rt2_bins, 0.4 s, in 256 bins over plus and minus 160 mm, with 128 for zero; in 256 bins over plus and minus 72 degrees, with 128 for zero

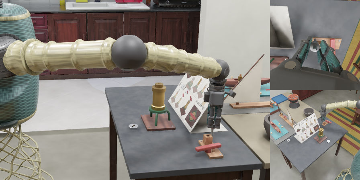R 876 -409 103, 0 0 -100, -39 -92 0, 28. Camera 79 -1743 791, 30 89 -34, 95 -31 2

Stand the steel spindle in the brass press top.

0 128 128 160 128 128 150 255
